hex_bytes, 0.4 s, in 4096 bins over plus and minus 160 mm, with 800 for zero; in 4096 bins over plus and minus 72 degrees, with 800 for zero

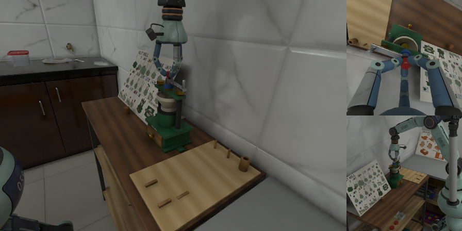R -5 136 573, -1 100 1, -40 -1 91, 15, tips 0 -12 145, 15 8 145, -15 9 146. Base. Camera 394, 2 45 89, 100 -4 0

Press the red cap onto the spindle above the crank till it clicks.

800800800800800800D3D8007308468E787F86170889586E800800800
